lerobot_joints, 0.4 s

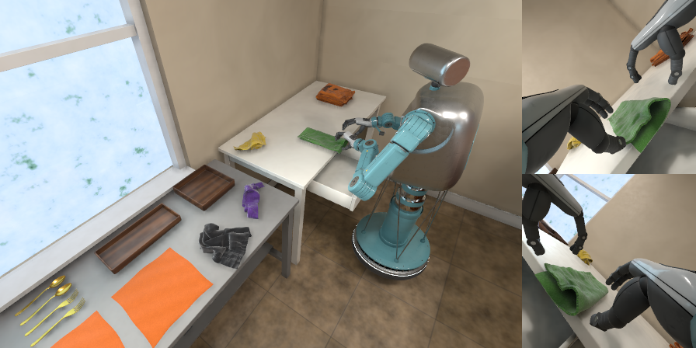R joints -3 21 -27 132 -6 -38 18, 442 -87 867, 56 25 -79, 72 32 62, 62, tips 15 8 124, 21 85 125, 4 85 125. L joints 30 39 -71 132 -36 -63 71, 427 53 868, 58 -21 -78, -74 27 -62, 50, tips 15 -14 124, 21 -79 125, 4 -79 126. Torso joints 270. Base. Camera -30 1331 1759, 49 -58 -65, -79 -61 -4
{"right_j1.pos": -3.2, "right_j2.pos": 20.7, "right_j3.pos": -26.5, "right_j4.pos": 132.1, "right_j5.pos": -5.7, "right_j6.pos": -37.7, "right_j7.pos": 18.4, "right_grip.pos": 65, "right_thumb_x.pos": 14.8, "right_thumb_y.pos": 8.3, "right_thumb_z.pos": 124.4, "right_index_x.pos": 21.2, "right_index_y.pos": 85.4, "right_index_z.pos": 125.4, "right_middle_x.pos": 3.9, "right_middle_y.pos": 85.4, "right_middle_z.pos": 125.5, "left_j1.pos": 29.6, "left_j2.pos": 38.6, "left_j3.pos": -71.4, "left_j4.pos": 132.2, "left_j5.pos": -36.2, "left_j6.pos": -62.8, "left_j7.pos": 70.9, "left_grip.pos": 52, "left_thumb_x.pos": 14.7, "left_thumb_y.pos": -14.1, "left_thumb_z.pos": 124.1, "left_index_x.pos": 21.2, "left_index_y.pos": -79.0, "left_index_z.pos": 125.2, "left_middle_x.pos": 3.9, "left_middle_y.pos": -78.9, "left_middle_z.pos": 125.6, "t1.pos": 269.9, "forward.pos": 0.0, "left.pos": 0.0, "turn_left.pos": 0.0}

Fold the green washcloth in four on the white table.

{"right_j1.pos": -16.0, "right_j2.pos": 16.9, "right_j3.pos": -26.2, "right_j4.pos": 128.1, "right_j5.pos": -15.0, "right_j6.pos": -17.5, "right_j7.pos": 17.9, "right_grip.pos": 67, "right_thumb_x.pos": 14.8, "right_thumb_y.pos": 7.2, "right_thumb_z.pos": 124.4, "right_index_x.pos": 21.2, "right_index_y.pos": 86.3, "right_index_z.pos": 125.3, "right_middle_x.pos": 3.9, "right_middle_y.pos": 86.7, "right_middle_z.pos": 125.5, "left_j1.pos": 21.0, "left_j2.pos": 42.7, "left_j3.pos": -72.8, "left_j4.pos": 127.7, "left_j5.pos": -57.0, "left_j6.pos": -51.4, "left_j7.pos": 84.3, "left_grip.pos": 52, "left_thumb_x.pos": 14.8, "left_thumb_y.pos": -14.4, "left_thumb_z.pos": 124.1, "left_index_x.pos": 21.1, "left_index_y.pos": -78.5, "left_index_z.pos": 125.3, "left_middle_x.pos": 4.0, "left_middle_y.pos": -79.0, "left_middle_z.pos": 125.6, "t1.pos": 269.9, "forward.pos": 0.0, "left.pos": -0.2, "turn_left.pos": 0.0}
